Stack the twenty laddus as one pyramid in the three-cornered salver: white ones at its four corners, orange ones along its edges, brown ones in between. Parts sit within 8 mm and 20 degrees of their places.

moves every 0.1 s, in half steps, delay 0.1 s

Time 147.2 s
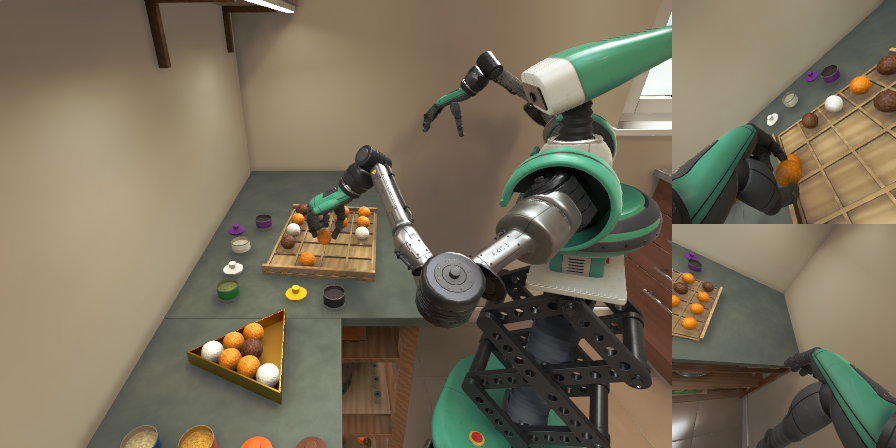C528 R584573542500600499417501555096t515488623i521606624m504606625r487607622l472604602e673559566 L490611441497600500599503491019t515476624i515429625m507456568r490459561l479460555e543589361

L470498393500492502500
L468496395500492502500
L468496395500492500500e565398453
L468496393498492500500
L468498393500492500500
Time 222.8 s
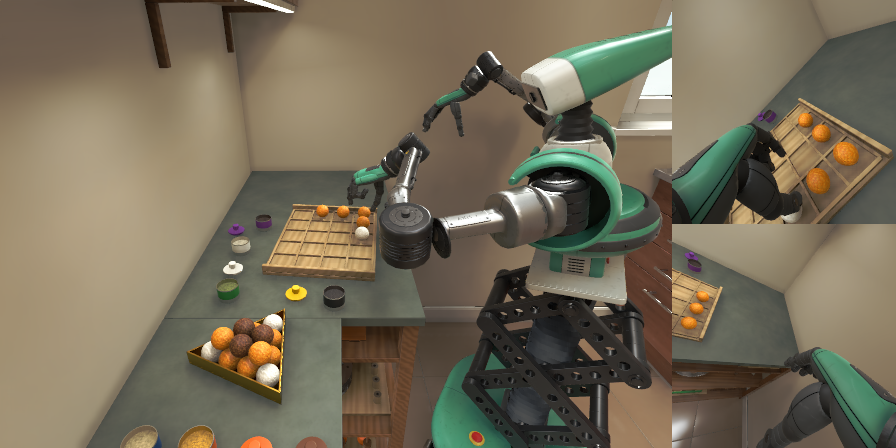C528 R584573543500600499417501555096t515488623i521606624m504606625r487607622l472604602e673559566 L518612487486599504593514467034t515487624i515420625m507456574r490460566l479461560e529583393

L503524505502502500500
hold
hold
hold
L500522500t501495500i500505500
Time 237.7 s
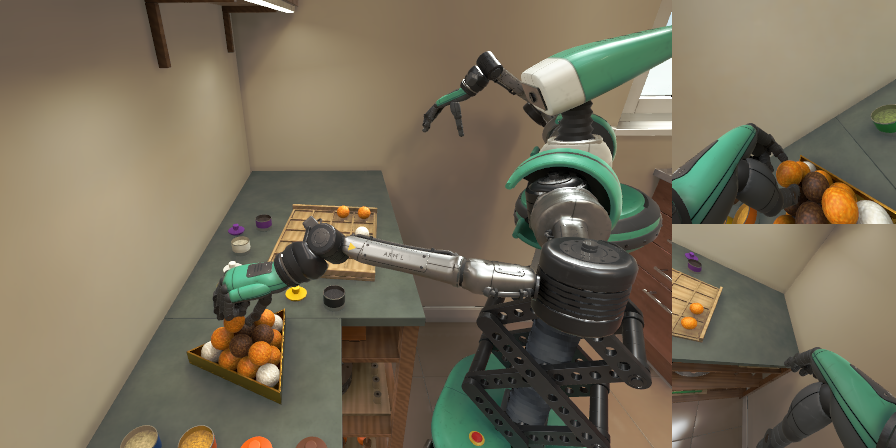C528 R584573542500600499417501555096t515488623i521606624m504606625r487607622l472604602e673559566 L453611370466594497594534508019t515478624i516430625m507457569r490459561l478460555e570567336

hold
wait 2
L500498500t501498500i500501500
L500496500t500501500i500501500
L500494500i500499500
L500490500t500502500i500498500
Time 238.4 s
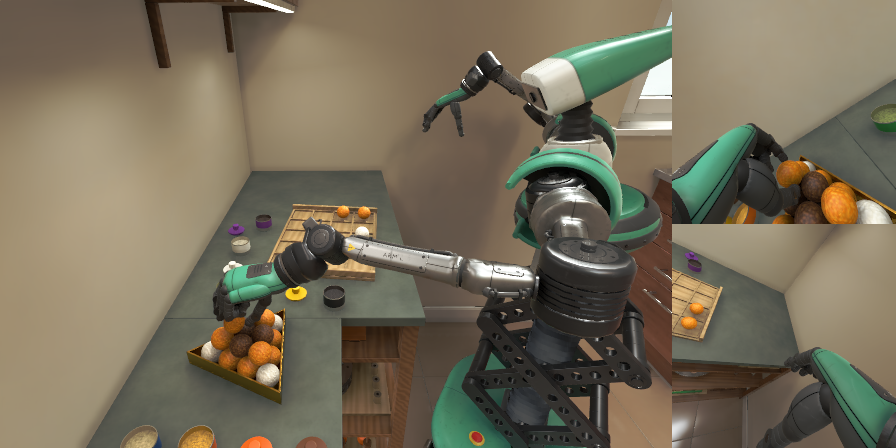C528 R584573542500600499417501555096t515488623i521606624m504606625r487607622l472604602e673559566 L453611370466594497594534508020t516479624i515430625m507457569r490459561l478460555e570567336

L502480500t500502500i500497500
L504466503t500507500i500492500m500500503r500500502l500500502
L510448524500502500500i500492500m500500504r500501503l500501503
L518440550500504498500m500500504
L529450580500506498500t500502500m500500503r500500502l501501502
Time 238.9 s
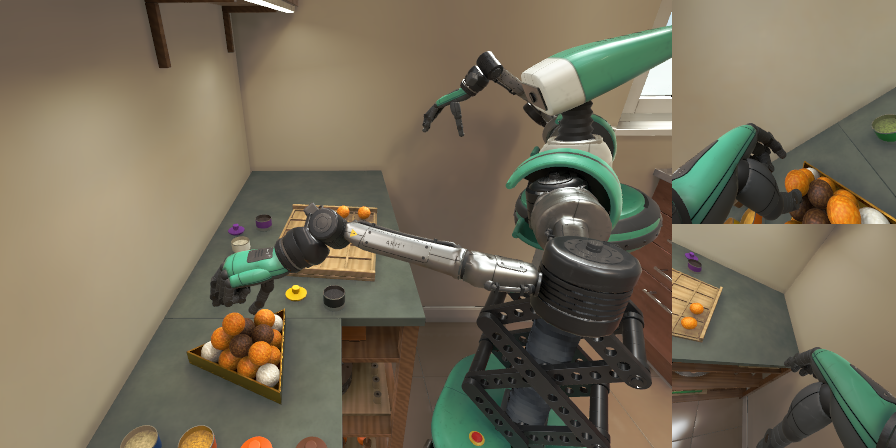C528 R584573542500600499417501555096t515488623i521606624m504606625r487607622l472604602e673559566 L455603373466594498594534507031t515485624i515421625m507457572r491460563l478460558e570567336

L536470596499506496500r500500502
L538490606499508496500
L538496606499508496500r499500502l500500501
L538502606501508496500
L538500606501510496500
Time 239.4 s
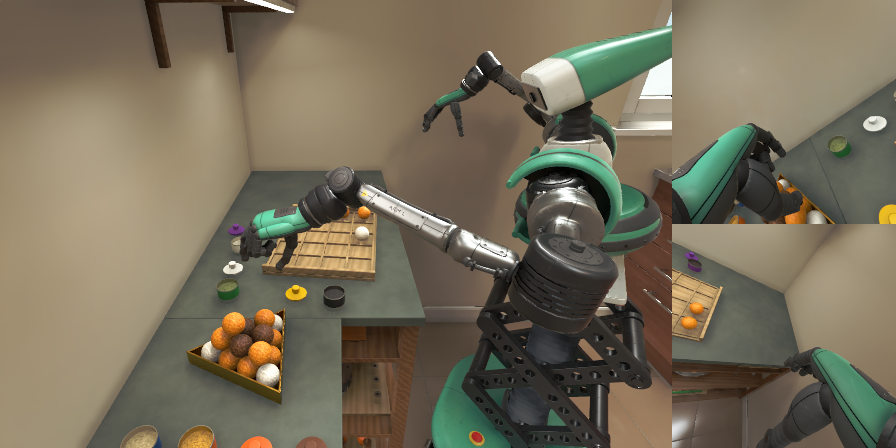C528 R584573542500600499417501555096t515488623i521606624m504606625r487607622l472604602e673559566 L464597397469595499595531501033t515486624i515420625m507457574r490460566l479461559e565568338

L538500608499510494500
L538498608499510494500
L538500606499510494500
L538500606501512496500
L538500606501512496500e447512550
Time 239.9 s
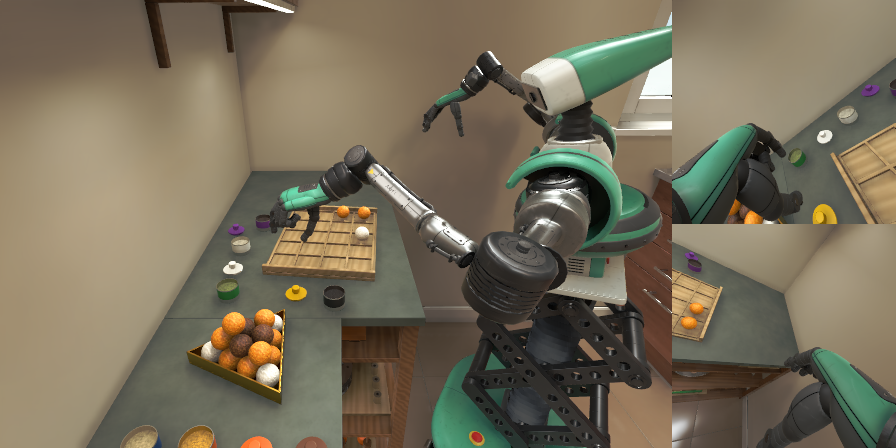C528 R584573542500600499417501555096t515488623i521606624m504606625r487607622l472604602e673559566 L473598424473596501596527493033t515486624i515420625m507457574r490460566l479461560e554572346

L538500606499512494500
L538498606499510494500
L538502606499510494500
L538500606501510494500
L538500606501512494500
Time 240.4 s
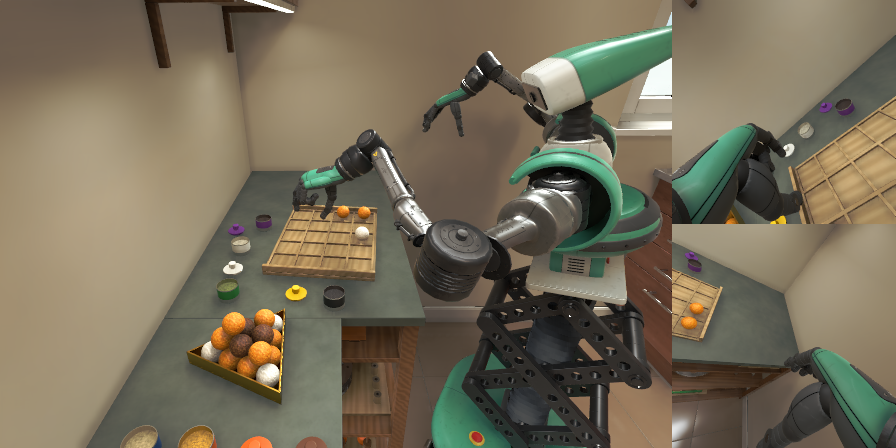C528 R584573542500600499417501555096t515488623i521606624m504606625r487607622l472604602e673559566 L483598451477597502596523484033t515486624i515420625m507457574r490460566l479461560e540575362

L538500606499512496500e459504584
L540500607499512496500e464500589
L538500606501510496500e470500590
L538502608501510494500e477502594
L538510606501510494500e483504595
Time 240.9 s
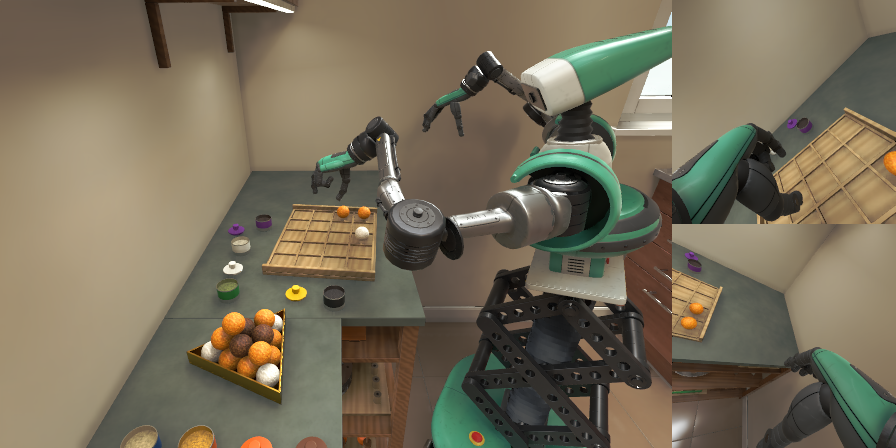C528 R584573542500600499417501555096t515488623i521606624m504606625r487607622l472604602e673559566 L493598477481598504595519475033t515486624i515420625m507457574r490460566l479461560e530577383

L539516604501510496500e490506594
L537532600499508496500e495512586
L534546593501508496500e500516579
L526566574501508496500e504524556
L517578552500508498500
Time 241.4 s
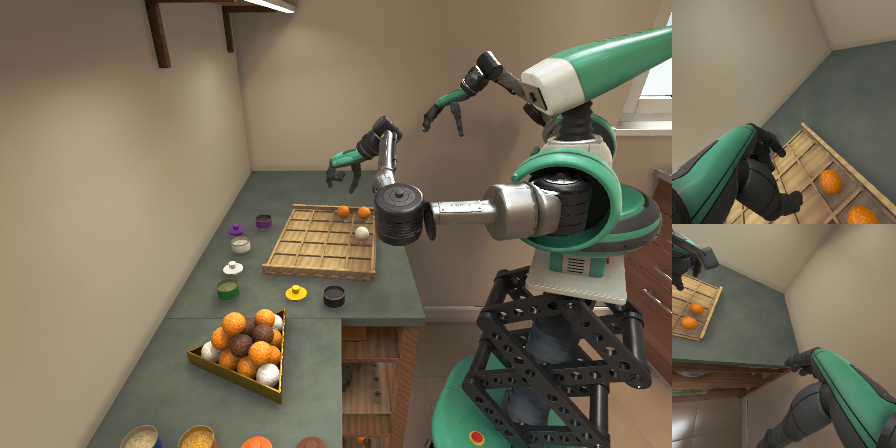C528 R584573543500600499417501555096t515488623i521606624m504606625r487607622l472604602e673559566 L502605502486599505593515467033t515486624i515420625m507457574r490460566l479461560e528579406

L511568528
L506550511
L500524502
hold
hold
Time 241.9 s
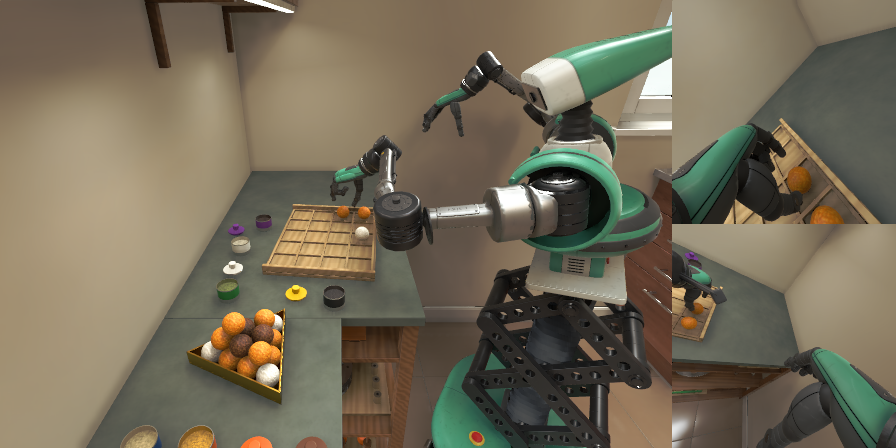C528 R584573542500600499417501555096t515488623i521606624m504606625r487607622l472604602e673559566 L504618508487599505592514465033t515486624i515420625m507457574r490460566l479461560e529585411

hold
L500524498t500497500i500502500
L500544498t500495500i500505500
L500546498
L500524500t500496500i500504500
Lt500497500i500504500
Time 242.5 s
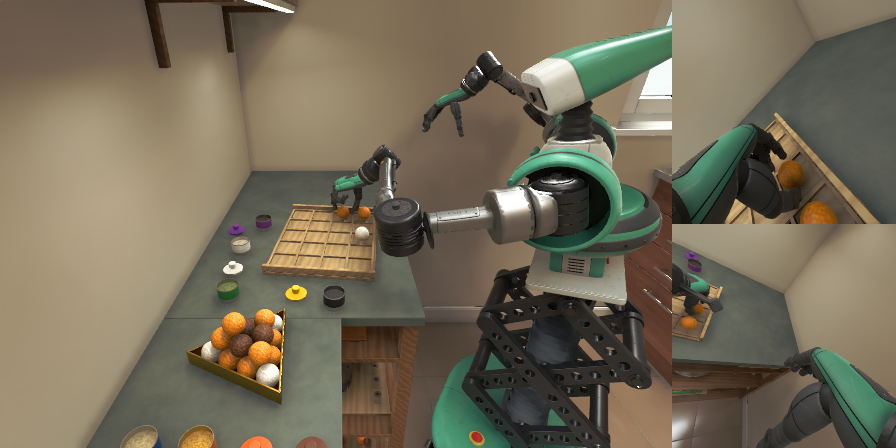C528 R584573542500600499417501555096t515488623i521606624m504606625r487607622l472604602e673559566 L504625508487599505592514465026t516482624i515425625m507457574r490460566l479461560e529588410

Lt500497500
Lt499497500i499504500
Lt499496500i499501500
Lt500498500i500501500r500500499
L500498500t501497500i501503500m500500498r500500497l500500498
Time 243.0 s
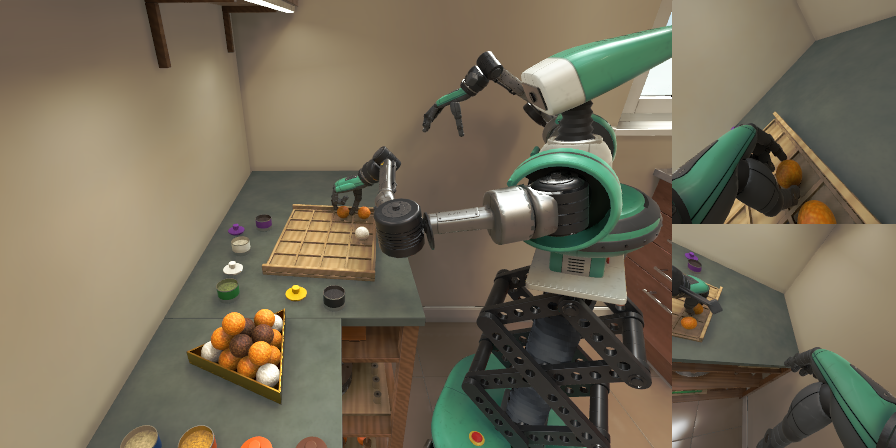C528 R584573542500600499417501555096t515488623i521606624m504606625r487607622l472604602e673559566 L504626508487599505592514465022t515479624i515427625m507457574r490460566l479461560e529588410

L500486500t501496499i501505499m500500497l501500497
L500470498m500500497r500500497
L501442494i500505499m500500497r500499497l501499498e494472497
L498422486500498500500i500504500l500499498e493462495
L493408468500496502500t500496500m500500498e493458481
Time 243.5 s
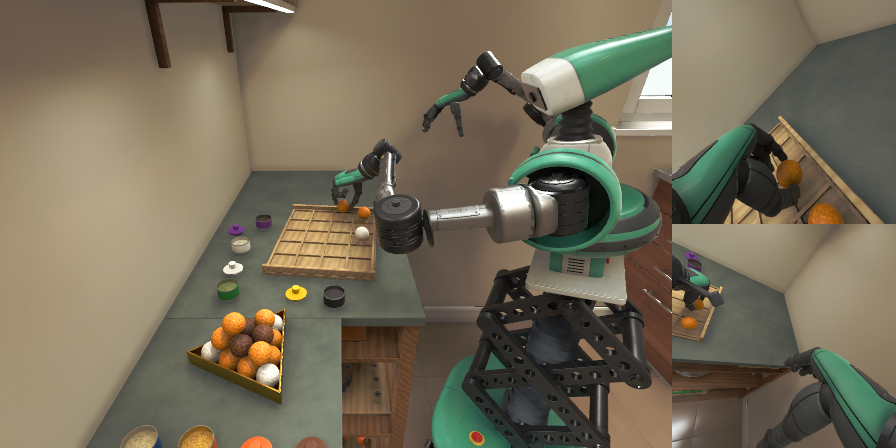C528 R584573543500600499417501555096t515488623i521606624m504606625r487607622l472604602e673559566 L504618507487599505592514465021t516478624i515429625m507457570r490459562l479460556e529586410

L487410449500494502500
L479422425501492504500
L476442406501492504500
L472464396499492504500t500495499i501505499
L470480391499492504500e511490402
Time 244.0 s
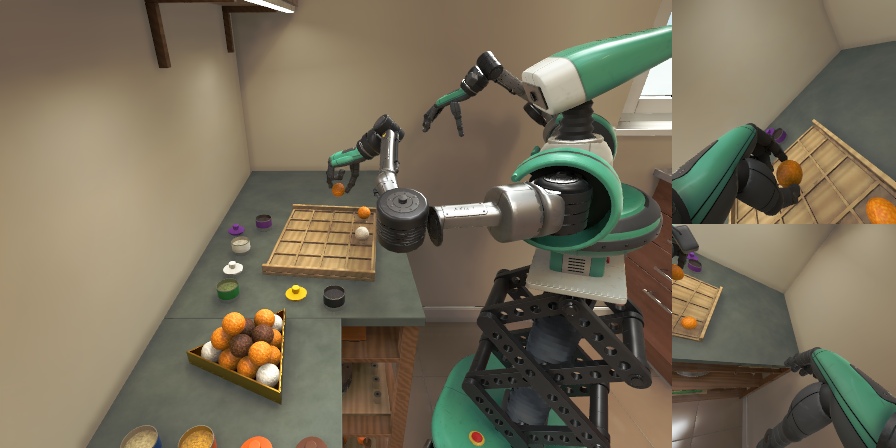C528 R584573542500600499417501555096t515488623i521606624m504606625r487607622l472604602e673559566 L500599490483598505594517470020t516478624i515429625m507457569r490459561l479460555e528578399

L469492389499490504500e518492398
L469496389499490504500e526494399
L469500389499490504500e535496403
L471500389501490504500e543492404
L471500387501488506500
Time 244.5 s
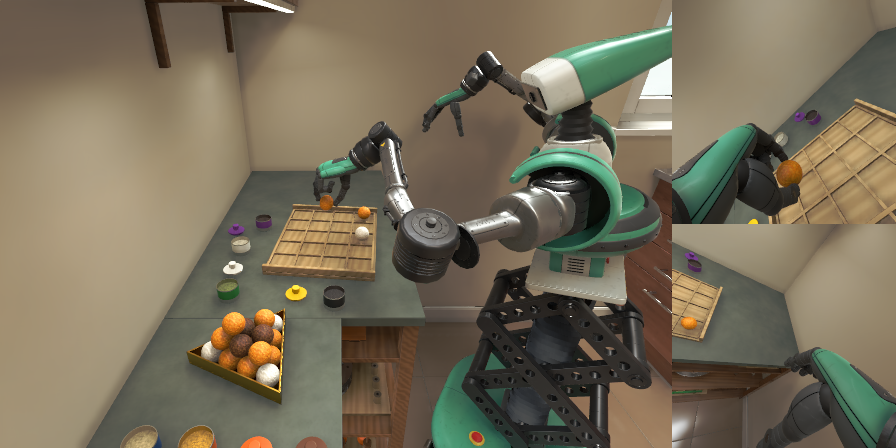C528 R583573543500600499417501555096t515488623i521606624m504606625r487607622l472604602e673559566 L492598463480598504595521478019t515477624i516430625m507457569r490459561l479460555e533577374

L471500389499488506500
L470498391499488504500
L470498391499490504500
L469498389499490504500
L469498387499490506500
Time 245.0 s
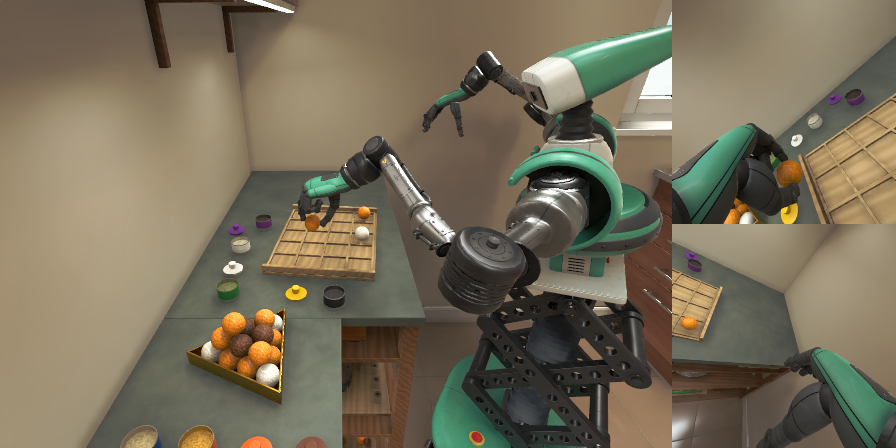C528 R583573543500600499417501555096t515488623i521606624m504606625r487607622l472604602e673559566 L484598435475597502596525487019t515477624i516430625m507457569r490459561l479460555e547574353

L471498389501488506500
L471498389501488506500e570482449
L470500391499490504500e566484459
L469500389499490504500e563490464
L471498389501490504500
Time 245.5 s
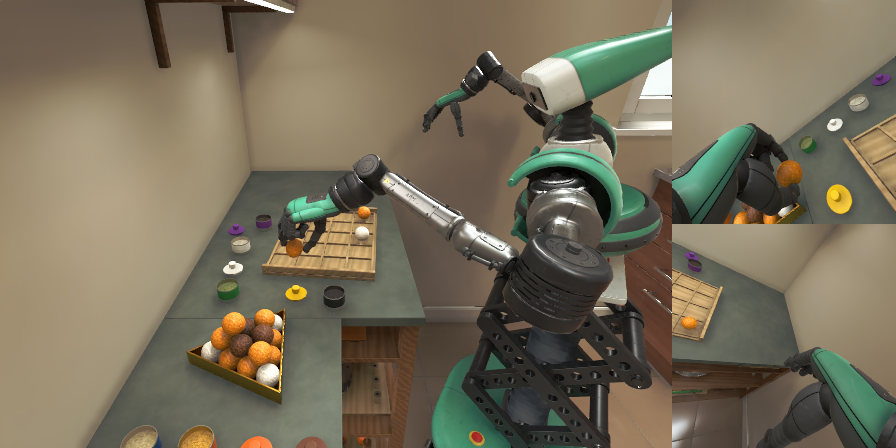C528 R584573542500600499417501555096t515488623i521606624m504606625r487607622l472604602e673559566 L476598407471596500596529496019t515477624i516430625m507457569r490459561l479460555e564569339

L471498389501490506500
L471498389499490506500
L471500389499492504500
L470500393501492504500
L473504402501492504500
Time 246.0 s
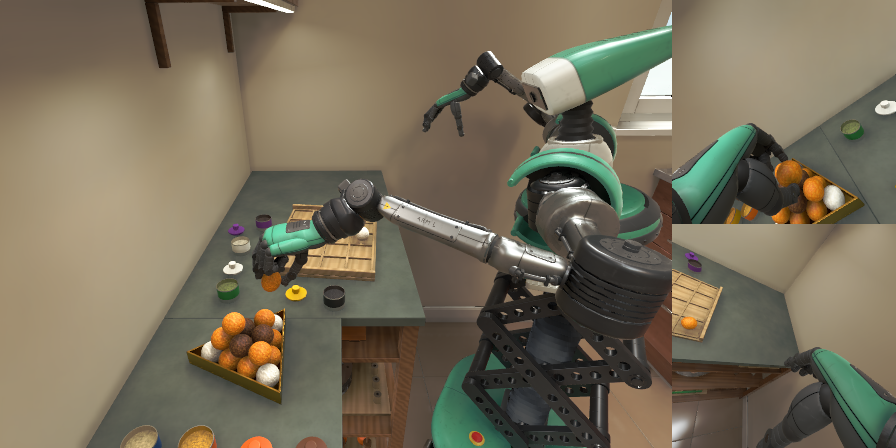C528 R584573542500600499417501555096t515488623i521606624m504606625r487607622l472604602e673559566 L468598380468595498595532504018t515477624i516430625m507457569r490459561l479460555e577565333

L481510426
L488514453500496502500
L494510479
hold
hold
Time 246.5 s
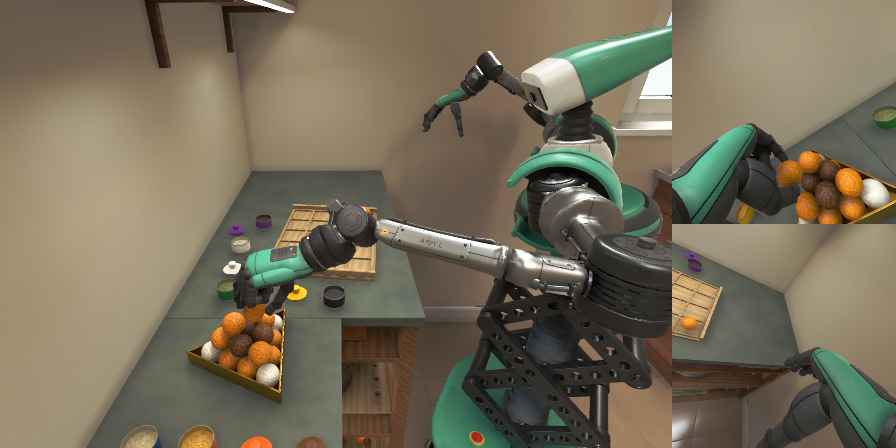C528 R584573542500600499417501555096t515488623i521606624m504606625r487607622l472604602e673559566 L464601366466594497594534508018t515477624i516430625m507457569r490459561l479460555e581564332

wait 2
L498516500
L496532499
L494544499
L494544499
L496534499
